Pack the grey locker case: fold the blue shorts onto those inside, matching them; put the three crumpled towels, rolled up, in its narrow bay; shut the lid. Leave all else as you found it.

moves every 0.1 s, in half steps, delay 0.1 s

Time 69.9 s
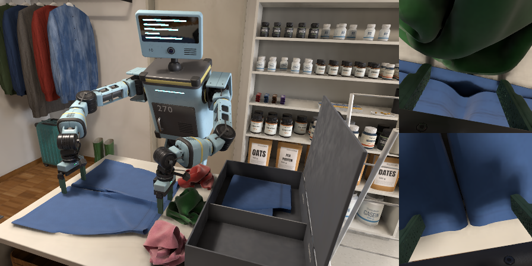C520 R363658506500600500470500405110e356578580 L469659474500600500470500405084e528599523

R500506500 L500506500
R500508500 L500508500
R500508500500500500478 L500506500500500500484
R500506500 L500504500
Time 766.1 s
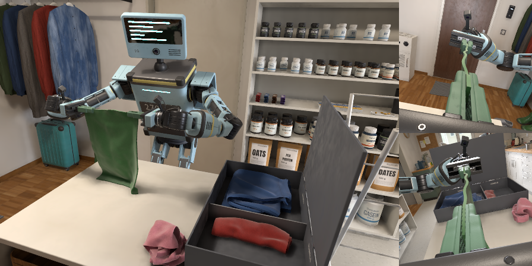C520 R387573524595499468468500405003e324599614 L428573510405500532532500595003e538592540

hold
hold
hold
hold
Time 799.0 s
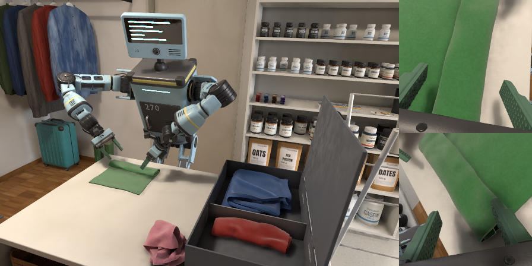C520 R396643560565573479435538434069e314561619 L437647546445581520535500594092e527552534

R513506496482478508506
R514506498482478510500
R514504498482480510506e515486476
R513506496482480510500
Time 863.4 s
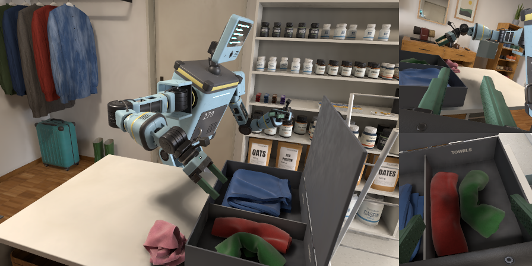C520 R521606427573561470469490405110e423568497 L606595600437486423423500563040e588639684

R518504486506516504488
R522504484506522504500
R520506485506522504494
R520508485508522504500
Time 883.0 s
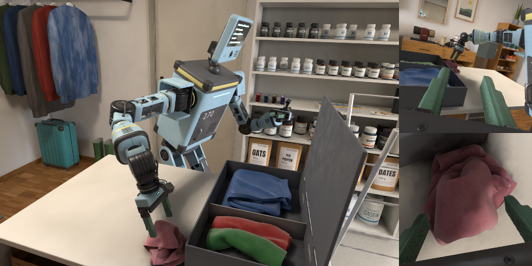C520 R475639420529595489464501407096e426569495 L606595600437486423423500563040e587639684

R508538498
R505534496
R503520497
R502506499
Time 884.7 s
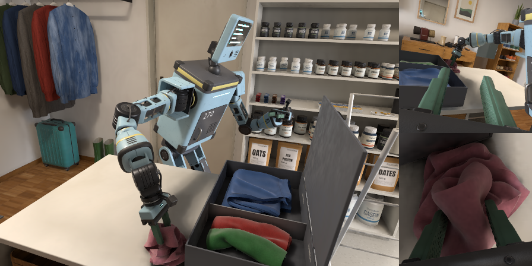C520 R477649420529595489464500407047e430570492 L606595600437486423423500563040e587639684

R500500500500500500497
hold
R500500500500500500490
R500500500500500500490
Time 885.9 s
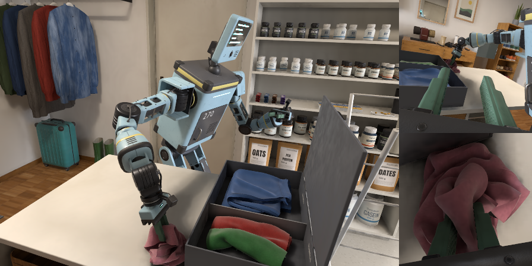C520 R477649420529595489464500407016e430570492 L606595600437486423423500563040e587639684

R500502500500500500493
R500502500500500500493
R500500500500500500495
R500500500500500500495
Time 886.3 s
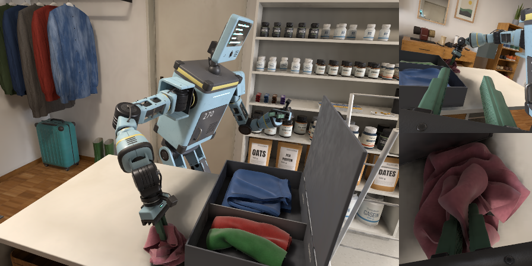C520 R477649420529595489464500407008e430570492 L606595600437486423423500563040e587639684

hold
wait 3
R498480501
R496458501
R495448504
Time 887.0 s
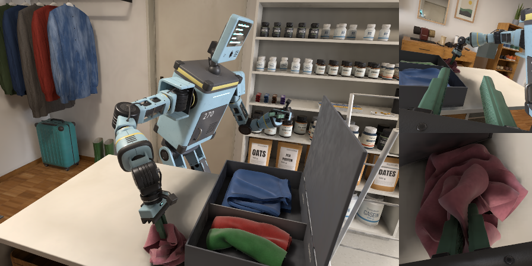C520 R477646419529595489464500407008e430570492 L606595600437486423423500563040e587639684

R496450506
R494452506
R494450506
R492450509
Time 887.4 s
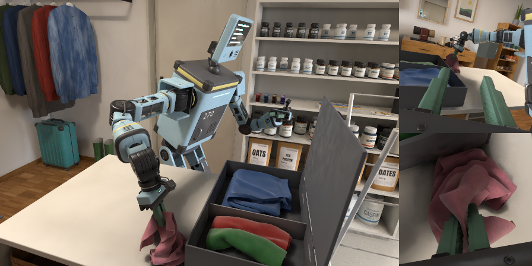C520 R475635421529595489464500407008e426568495 L606595600437486423423500563040e587639684

R493452511
R493452511500500500500
R491452511e484502509
R489454512e484506509
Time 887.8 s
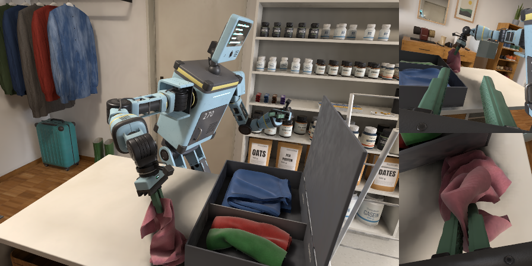C520 R474624423529595489464500407008e422567498 L606595600437486423423500563040e587639684

R490454514
R489454516499500498500
R488456521499500498500
R490452527499500496500
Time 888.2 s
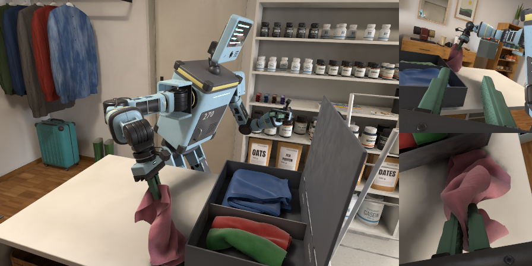C520 R471614426530595488465500406008e418567501 L606595600437486423423500563040e588639684

R487452532
R485452537501500497500
R486450540501500496500
R485450545499498496500e475508527
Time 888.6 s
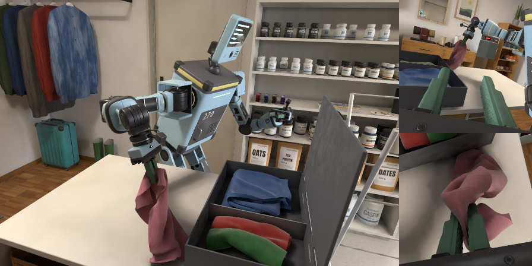C520 R468603434532594488465500406008e413567506 L606595600437486423423500563040e588639684

R482452548499498496500
R483456552
R484458554501500497500
R483458556501500496500
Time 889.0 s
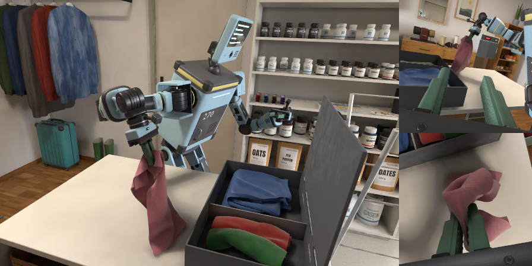C520 R464593445534593487465499406008e407568513 L606595600437486423423500563040e588639684

R483460558
R483464558499500496500e481512532
R485468557
R485474557499498496500
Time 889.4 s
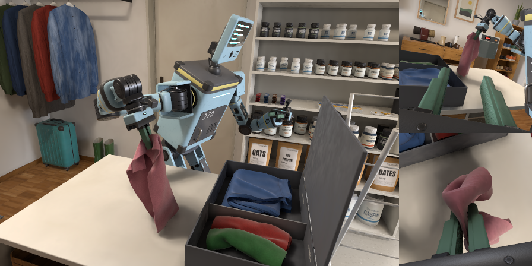C520 R461584458537592486465499406008e402570521 L606596600437486423423500563040e588639684

R486476555
R486480553501500497500e478496543
R488482552501500496500e480486547
R490482554e481500544
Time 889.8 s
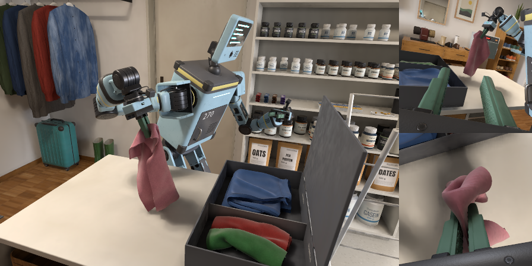C520 R457579470539591486466500406008e397570530 L606595600437486423423500563040e588639684

R490484554499498496500
R490484554
R490486554501500497500
R491486556501500496500
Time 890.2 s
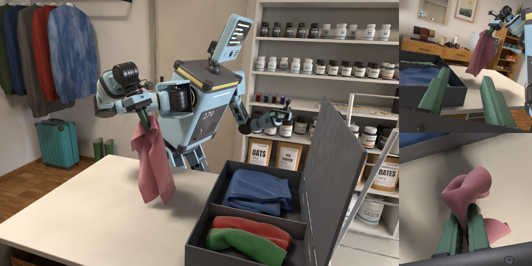C520 R455576482541590485467499406008e394571539 L606596600437486423423500563040e587639684

R492488553
R493490551501498497500
R493490551501498497500
R494490552499500496500
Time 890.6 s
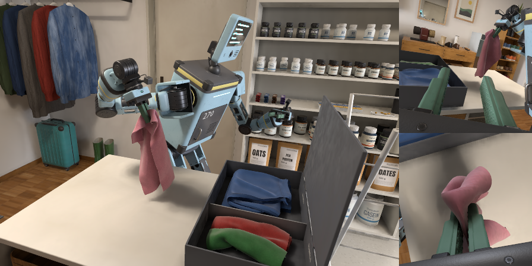C520 R453573493543589485467500406008e392573547 L606595600437486423423500563040e587639684

R494492552499500496500e498520532
R493494551e501532516
R493494551501498497500
R495494550501498497500
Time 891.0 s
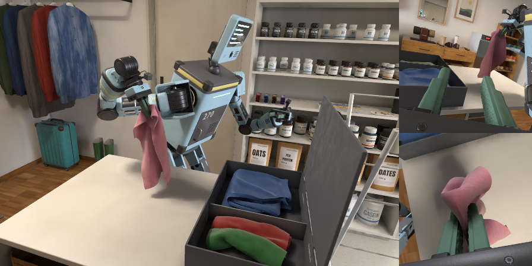C520 R452571505545588484467499406008e392578554 L606595600437486423423500563040e588639684

R495496550501500497500
R495498550499500496500
R496498546e504528518
R499500528e504522499
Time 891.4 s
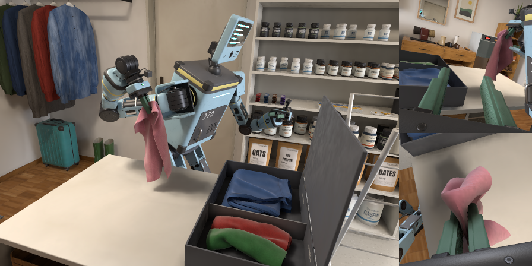C520 R451570516547587483467499406008e392582561 L606595600437486423423500563040e588639684

Re501504497
R500500500
hold
hold
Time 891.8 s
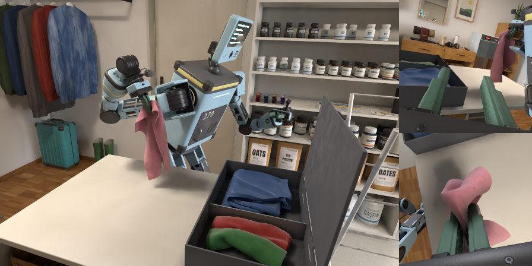C520 R451570518547587484468500405008e392584561 L606596600437486423423500563040e588639684

hold
hold
hold
hold
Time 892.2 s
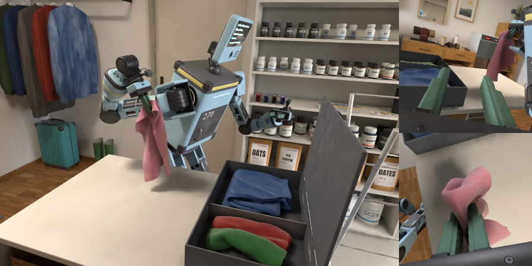C520 R451570518547587484468500405008e392584561 L606595600437486423423500563040e588639684

hold
R502500499
B500500499
R504500499502498499500 B500500498
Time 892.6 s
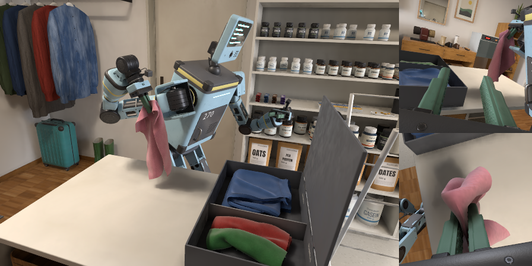C520 R451570518547587484468500405008e392584561 L606595600437486423423500563040e588639684

R506498498 B499499497
R508498498499498498500 B499499497
R508500498 B499499496
R510500497500498500500 B499499495
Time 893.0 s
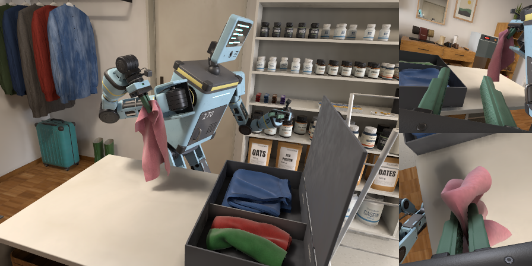C520 R451570518548586484468500405008e391584561 L605595599437486424423500564040e588639684

R513500496 B499499494
R513500496500498500500 B498499493
R515500495500496500500 B498498493
R516500497500496500500 B498498492
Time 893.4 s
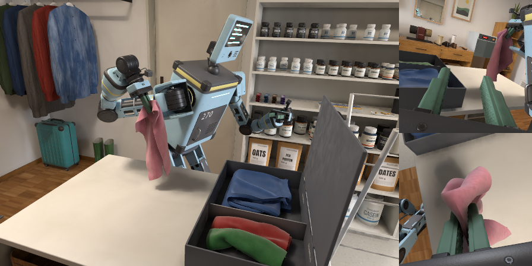C520 R451570518547587484467500405008e389583561 L604595597435486425424500566040e588639682

R517500494500496500500 B498498492
R519500494499496498500 B498498491
R522500495499496498500 B498498490
R523500494500496500500 B498498489
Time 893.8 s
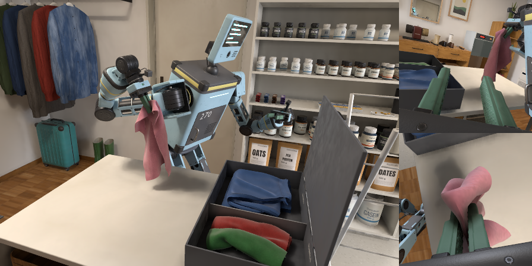C520 R451570518548586484468500405008e386581561 L602595594433486427426500567040e588639680

R525500492502494499500 B498497488
R527498491500494500500 B497497487
R527500491500496500500 B497497487
R527500493499494498500 B497497487
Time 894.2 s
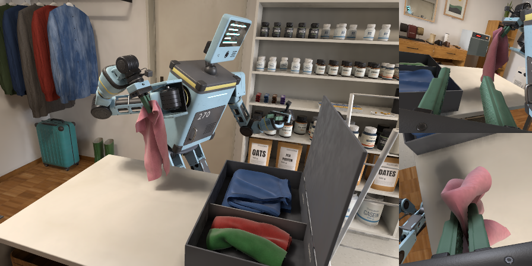C520 R451570518547587484468500405008e382578560 L599595590431486429429500570040e589639676

R529500493499494498500 B497497486
R530500490500494500500 B496497485
R532500489500494500500 B496496484
R533498491500494500500 B496496484
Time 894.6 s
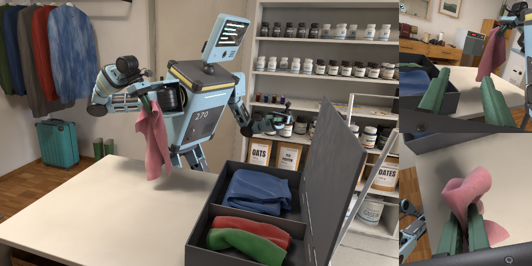C520 R451570518547587484468500405008e378575560 L596595586428486433432500573040e589639672

R533498491500492500500e505486458 B497496484
R537500490499492498500 B497497483
R539500489499494498500 B496497482
R539500489500492500500 B495496481
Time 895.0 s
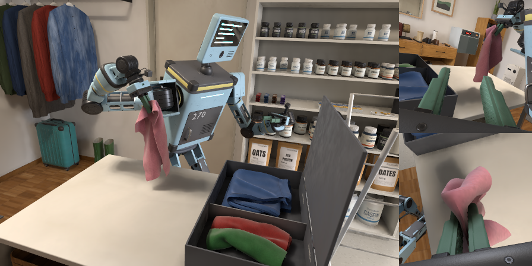C520 R451570517547587484468500405008e373572557 L591595580424486436436500577040e589639667

R537500490500492500500 B495495481
R538500488499492498500 B496495481
R540500487500492500500 B496496480
R544498488500492500500 B496496479
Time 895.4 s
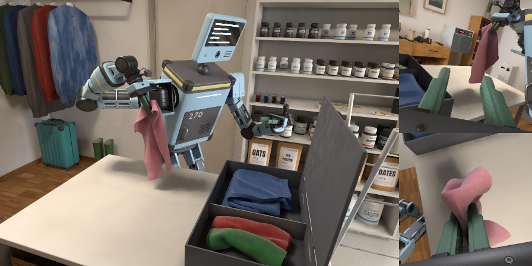C520 R450570517547586484468500405008e368568555 L586595575420486441440500580040e589639662

R545498489500492500500 B495496479
R544500488499492498500 B495495479
R544500486499490498500 B495495479
R546498485500490500500 B495495478
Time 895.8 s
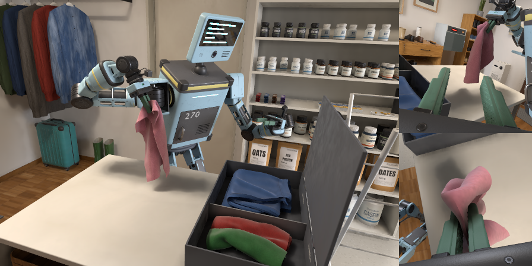C520 R451570518547587484468500405008e364564551 L580595569417486446446500584040e589639656

R546498487500492500500 B495495478
R549500488499490498500 B495495477
R546500487499490498500 B495495477
R548500486500490500500 B495495476
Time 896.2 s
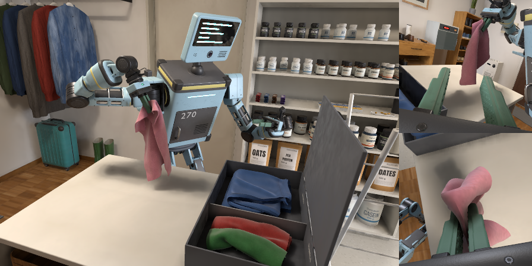C520 R451570517547587484468500405008e361562546 L573595563413486452452500588040e588639649

R550500486502490499500 B495495476
R550500486500490500500 B494495476
R550500486500490500500 B494495476
R551498488499492498500 B494494476
